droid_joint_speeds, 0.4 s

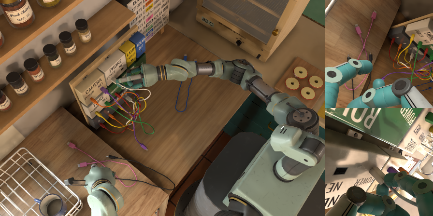R joints 63 27 -58 93 -137 26 97, 673 24 279, 65 76 -5, -76 65 -3, 21, tips 0 28 99, 10 11 146, -7 10 145. L joints 114 77 -92 121 -112 81 -1, 482 336 299, 58 -26 -77, 70 -32 64, 28, tips 0 -29 102, 16 -9 146, -16 -10 147. Torso joints 389. Base. Camera 148 435 1333, 27 -36 -89, -77 -64 2

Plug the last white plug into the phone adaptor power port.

[-0.10, -0.01, 0.11, 0.19, -0.23, 0.17, 0.07, 1.00, 0.000, 0.001, 0.002, 0.000, 0.000, 0.000, 0.000, 0.000, 0.000, 0.01, 0.02, 0.01, 0.03, 0.00, 0.01, 0.01, 0.80, 0.000, 0.000, 0.000, 0.000, 0.000, 0.000, 0.000, 0.000, 0.000, 0.000, 0.002, 0.000, 0.001]
